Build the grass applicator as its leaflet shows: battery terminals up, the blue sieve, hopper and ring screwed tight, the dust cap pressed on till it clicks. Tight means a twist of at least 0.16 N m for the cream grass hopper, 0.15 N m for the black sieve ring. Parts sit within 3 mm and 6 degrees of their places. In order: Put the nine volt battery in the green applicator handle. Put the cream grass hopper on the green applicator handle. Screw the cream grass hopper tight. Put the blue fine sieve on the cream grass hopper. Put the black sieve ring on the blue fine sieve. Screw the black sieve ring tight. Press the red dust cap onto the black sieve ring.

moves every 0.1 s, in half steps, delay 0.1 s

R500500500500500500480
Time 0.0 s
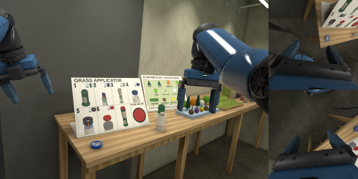C510 R552536371500600500400500502094e549502296 L418535376514591539591473530094e433508281

R492504493 L500490500501498503500
R484510484501502503500 L497476501501496505500
R466518471506512510500 L493458500504488516500
R448528458512524523500 L488440500510478531500
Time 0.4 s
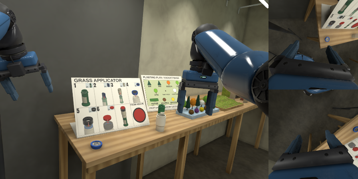C510 R547538368497600502400497506074e548505291 L418530377506591541591478534094e434508282

R437534452514540536500 L486430501515472538500
R436532451514554547500 L486426501518472540500
R433528452510562554500 L488434500516478532500
R435526453501564558500 L494452499508486518500
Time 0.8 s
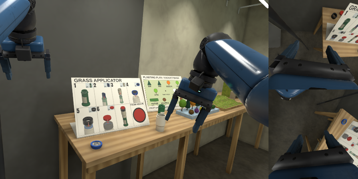C510 R533545358469593518415464539074e549510270 L415515377473583550587498550094e438509280

R435524453495562562500 L496472502504494509500
R433524452490560561500
R432522449482558563500
R434520446477556565500
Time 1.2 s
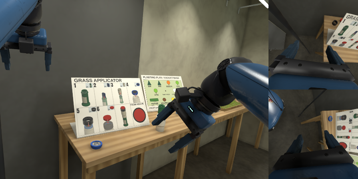C510 R518550347441574532465441572074e547511248 L414511377469581550585500553094e438508281

R437518445471552566500
R438516444467548569500
R439518442460542569500 L501500498
R439518437453538570500
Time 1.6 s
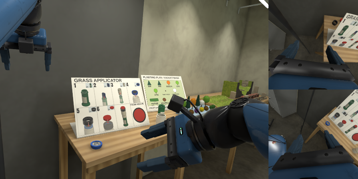C510 R504554335423549542522459589074e547508232 L414511377469581550585500552094e438508281

R439518437456532560500
R440520436461522547500
R453518445473512531500
R467514460488506514500
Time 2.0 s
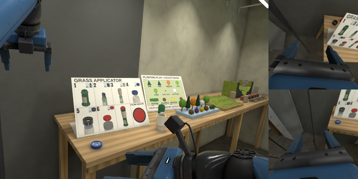C510 R492558322417532545547498588074e554505224 L414511377469581550585500552094e438508281

R481508477497502505500
R493502492499500502500
hold
R500500500
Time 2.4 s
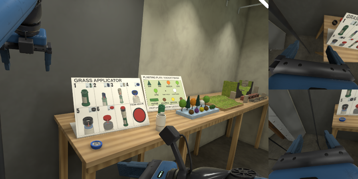C510 R490559319416531545548500588074e557505223 L414511377469581550585500552094e438508281

hold
B501499500
B503498501
B506495501
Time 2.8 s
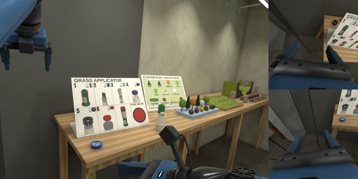C510 R490559319416531545548500588074e557505224 L414511377469581550585500552094e439508282

B509492502
L502500504 B512490502
B514488503
B517485504
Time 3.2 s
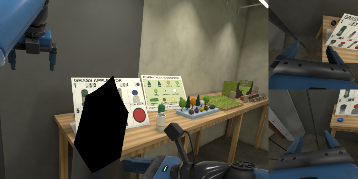C510 R494559324416531545547500588074e561505229 L418511382468581550585500553094e443508286

B520483504
B523481504
B525479505
B527477506
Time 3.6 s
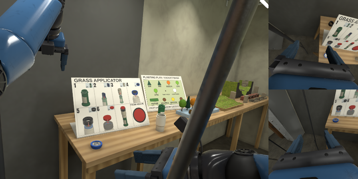C510 R502559335415531543546500589074e570505240 L425511391468581550584500554094e450508295

B530475506
B532474507
B533472507
B535470507
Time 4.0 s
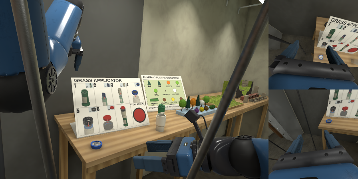C510 R511559348415531542544500590074e582505255 L433511403467581549583500556094e461508308

B537469508
B538468508
B540467508
B541466508
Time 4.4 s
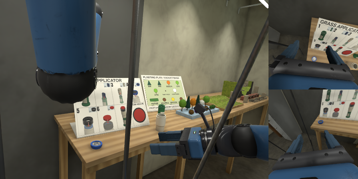C510 R523559365414531540542500591074e596505274 L443511418466581548582500558094e474508324

B542465509
B543464509
B543464509
B543464509
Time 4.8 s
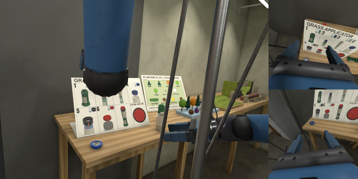C510 R535559384413531537539500592074e610505295 L454511435464581547580500560094e487508342

B543464509
B543464508
B543464508
B542464509
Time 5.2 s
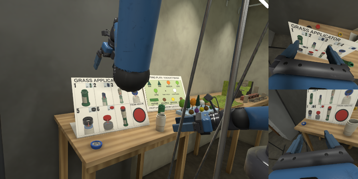C510 R547559404412531535537500593074e625505318 L465511453463581546578500562094e501508361

B541465509
B540466508
B540467508
B538468508
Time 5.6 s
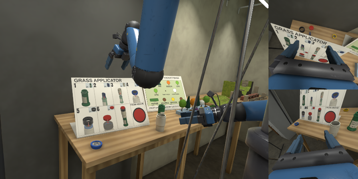C510 R559559424411531533534500594074e638505339 L475511470462581545577500564094e513508379

B537470508
B535471507
B533472507
B531474507
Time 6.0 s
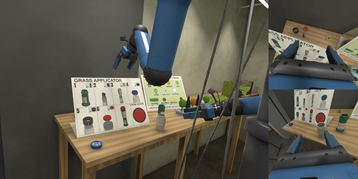C510 R568559443410531530532500595074e649505358 L484511487461581544575500566094e523508395

B529476506
B527477505
B524479505
B522482505
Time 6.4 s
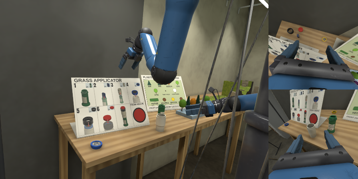C510 R574559454409531529530500595074e657505372 L489511497460581543574500567094e531508407

B519484504
B517486503
B514488503
B511491502
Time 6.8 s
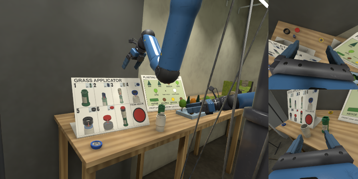C510 R578559462409531528529500596074e662505382 L493511504459581543573500568094e535508415

B508493502
B505495501
hold
hold
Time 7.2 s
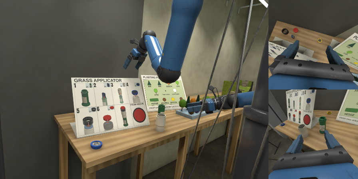C510 R580559465409531528529500596074e664505384 L494511507459581543573501568094e537508418

hold
hold
hold
hold
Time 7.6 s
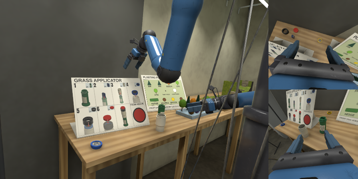C510 R580559465409531528529500596074e664505384 L494511506459581543573500568094e537508418

hold
hold
hold
hold
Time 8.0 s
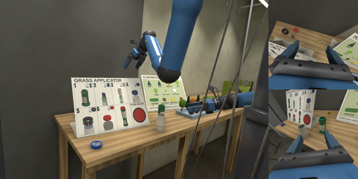C510 R580559465409531528529500596074e664505384 L494511507459581543573500568094e537508418

B504502500
B511507500
B520512500
B527516500
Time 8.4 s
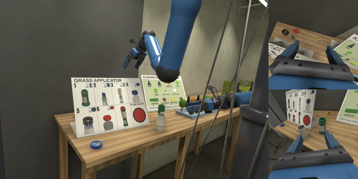C510 R577559468409530528529500596074e661505388 L492510509459580543573500568094e533508422

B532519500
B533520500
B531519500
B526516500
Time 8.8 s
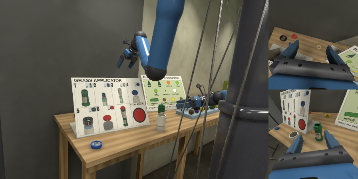C510 R565560482409531528529500596074e650505401 L479512524460581543573500568094e522508434

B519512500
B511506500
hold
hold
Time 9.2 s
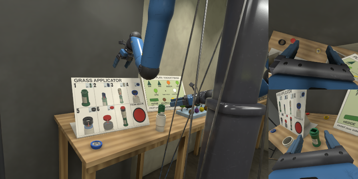C510 R560559486409531528529500596074e645505406 L475512528460581543573500568094e518508439

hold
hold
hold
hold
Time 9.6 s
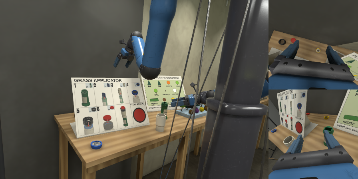C510 R561559486409531528529500596074e645505405 L476511527459581543573500568094e518508439

hold
hold
hold
R512502507
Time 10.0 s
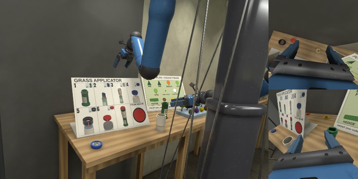C510 R561559486409531528529500596074e645505406 L475511528459581543573500568094e518508439

R523506520500502500500
R537512540500506500500
R545518554501508498500
R539526561501506498500
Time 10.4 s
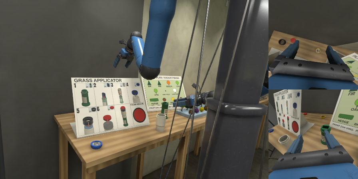C510 R569562494410531531533500595074e637506407 L475511528459581543573500568094e518508439

R523532560500504500500
R503530543
R487522523498502499500
R489510507
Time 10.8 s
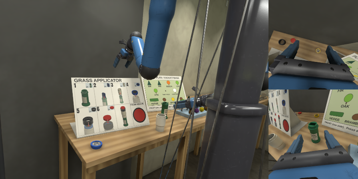C510 R570568503411531533534500594074e634509416 L475511528459581543573500568094e518508439

hold
R498500499
hold
R500500500
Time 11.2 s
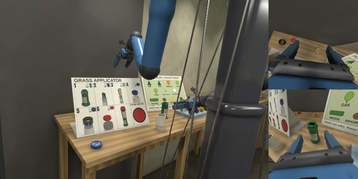C510 R569568503411531533535500594074e634509417 L475511528459581543573500568094e518508439

hold
hold
hold
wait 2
R489508503
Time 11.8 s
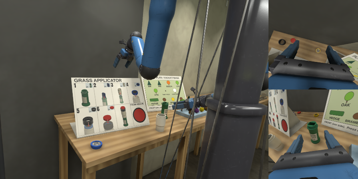C510 R570568503411531533535500594074e634509416 L475511528459581543573500568094e518508439

R476518509
R464526514502500501500
R455532518
R451536518
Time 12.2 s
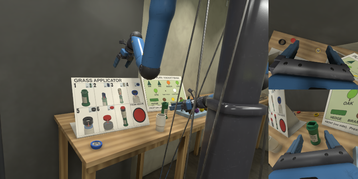C510 R563573506411531533535500594074e634510424 L475511528459581543573500568094e518508439

R453534517
R463528513
R474518508
R488508505
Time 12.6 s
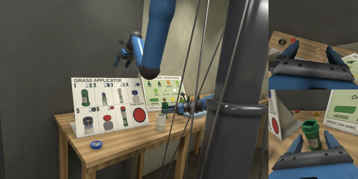C510 R554580509411530533535500594074e632511434 L475511528459581543573500568094e518508439

R497502501
hold
R501500498500500500460
R500500500500500500460
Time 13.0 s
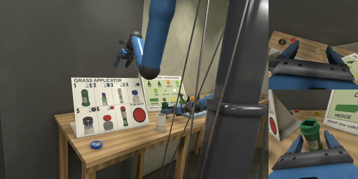C510 R553580510411531533535500594074e631511434 L475511528459581543573500568094e518508439

R500500500500500500460
R500500500500500500460
R500498500500500500460
R500500500500500500490
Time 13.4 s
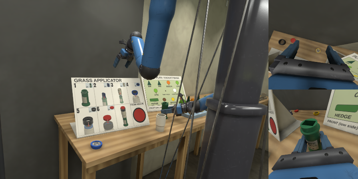C510 R553580510411531533535500594044e631511434 L475511528459581543573500568094e518508439

R500500500500500500490
R500500500500500500490
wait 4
R502484501
R504466505500502500500
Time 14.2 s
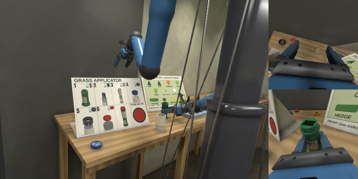C510 R553578510411531533535500594043e632511433 L475511528459581543573500568094e518508439

R516450521503512506500
R532442537506524510500
R549454556504538509500
R560474569501552505500
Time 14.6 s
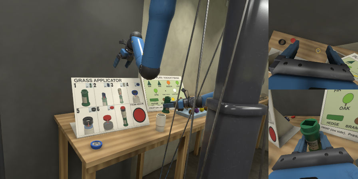C510 R560569517417526549551500586043e635511427 L475511528459581543573500568094e518508439

R555504573497556498500
R544530567493550492500
R526546543493530492500
R508554514
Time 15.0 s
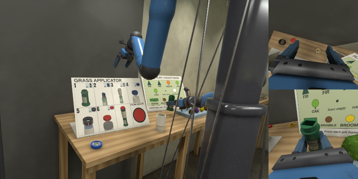C510 R569574531438530573576500565043e634511428 L475511528459581543573500568094e518508439

R501542503
R500528500500502500500
R501514498
hold
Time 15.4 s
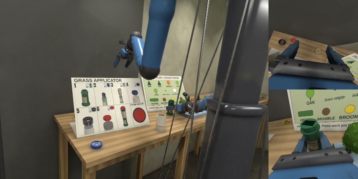C510 R570581531440530574577500563043e632511433 L475511528459581543573500568094e518508439

hold
hold
L492512493501498498460
L482526483501492494460
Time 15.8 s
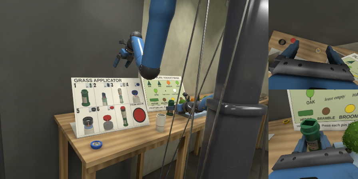C510 R570581531439531574577500564043e632511433 L475512527460581543573500569094e518508438

L473544471506474482460
L465558464511454469500
L467560460512436459464
R500500500500500500500 L473554459513424454500
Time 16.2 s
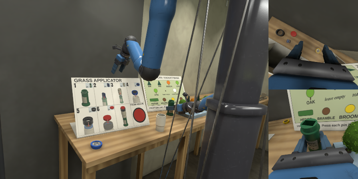C510 R570581531439531573577500564043e632511433 L468524520465586536545482587054e517509433

L479550460510418455500
L481546461507414456500
L481544461503412458500
L483544461501412462500
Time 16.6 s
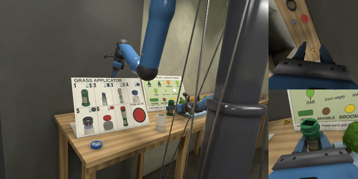C510 R570581531439531573577500564043e632511433 L464535511477595522475472593047e514509434

L483544461499412465500
L481542464496410467500
L479540467492408470500
L476538470488410472500
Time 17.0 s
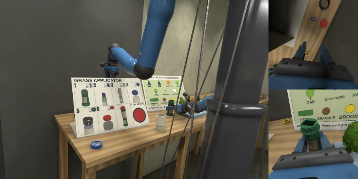C510 R570581531439531573577500564043e632511433 L459544503491599508417488554047e510508436

L472536472484410475500
L470536476482408478500
L471534479478408483500
L472534481474410485500
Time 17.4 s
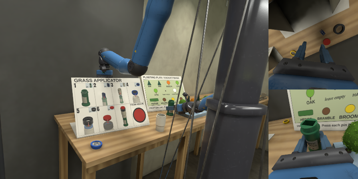C510 R570581531439531573577500564043e632511433 L453553498508599494401507488047e501504442

L469534482470410488500
L466538483468414491500
L462548485471428495500
L464558486476446498500
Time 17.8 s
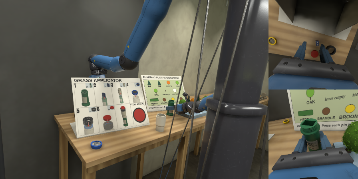C510 R570581531439531573577500564043e632511433 L446562494524595481429504430047e489497450

L476552489487472499500
L491538492
L499520495
L499506497502500501500
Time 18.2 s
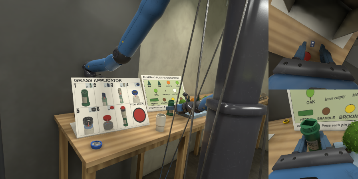C510 R570581531439531573577500564043e632511433 L442571492527594478438500422047e483492454

hold
hold
hold
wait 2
L503512502
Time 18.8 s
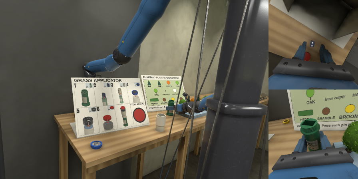C510 R570581531439531573577500564043e632511433 L442571492527594479438500422047e483493453

L504526500
L505538499
L506546497500502500500
L507540495
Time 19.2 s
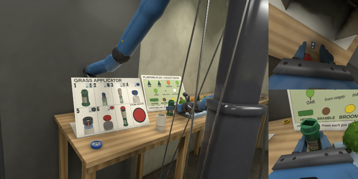C510 R570581531439531573577500564043e632511433 L444579492527594479437500422047e481490456

L505526496
L503514499
hold
hold
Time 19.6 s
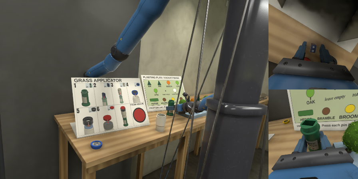C510 R570581531439531573577500564043e632511433 L444583492527594479437500422047e480489457

L500498500500500500460
L500498500500500500460
L500500500500500500460
L500500500500500500461
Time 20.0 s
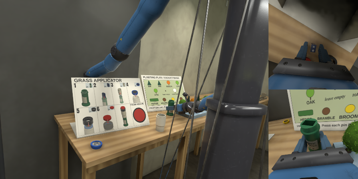C510 R570581531439531573577500564043e632511433 L444583492527594479437500422024e480489457

hold
hold
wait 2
L503482502
L510464506
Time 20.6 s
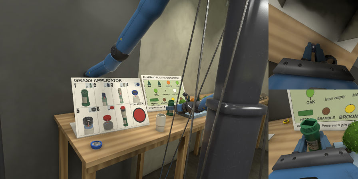C510 R570581531439531573577500564043e632511433 L444582492527594479437500422016e481490456

L530448520502498501500
L553438535503496502500
L574444552509490505500
L588454564514484508500
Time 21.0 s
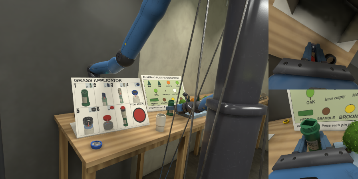C510 R570581531439530574577500564043e632511433 L452570498525595482439501421016e493499451

L595464571519476511500
L597474572522472510500
L598480570523470508500
L598484570520468505500
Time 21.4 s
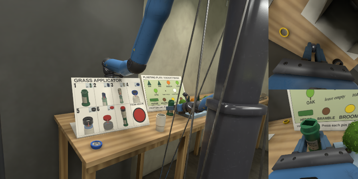C510 R570581531439530573577500564043e632511433 L473563513518598500454508411016e507505445

L604488569518468501500
L606492565514468499500
L609496556510470494500
L614498547503470490500
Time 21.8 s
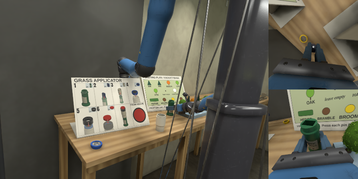C510 R570581531439530573577500564043e632511433 L495561527515598515476518405016e515507443

L618496531498470487500
L621492514496472484500
L623486499492472482500
L623478490488472481500
